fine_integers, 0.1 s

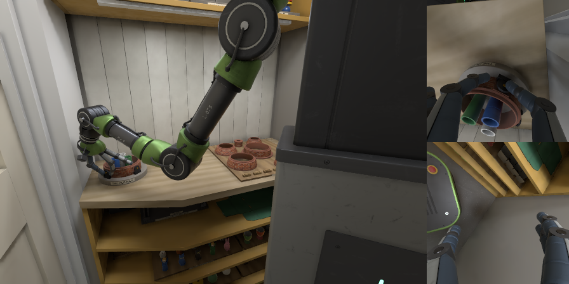R 310 -108 738, 45 8 -89, 89 -4 45, 126, tips 0 -75 146, 12 74 147, -12 74 147. L 95 779 879, 26 -11 -96, -30 93 -19, 68, tips 0 22 146, 12 -22 147, -12 -104 128. Base. Camera -397 110 1239, 87 37 -32, 39 -92 0
30954,-10765,73776,20164,19764,5661,12610,0,-7486,14558,1151,7368,14672,-1151,7368,14672,9504,77901,87865,-4842,28483,-2306,6780,0,2224,14596,1152,-2158,14676,-1151,-10374,12812,0,0,0

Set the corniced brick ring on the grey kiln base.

30954,-10751,73780,20171,19768,5666,12610,0,-7483,14560,1151,7360,14675,-1151,7360,14675,9538,77871,87916,-4840,28483,-2337,6780,0,2252,14602,1151,-2143,14680,-1151,-10362,12824,5,-2,0
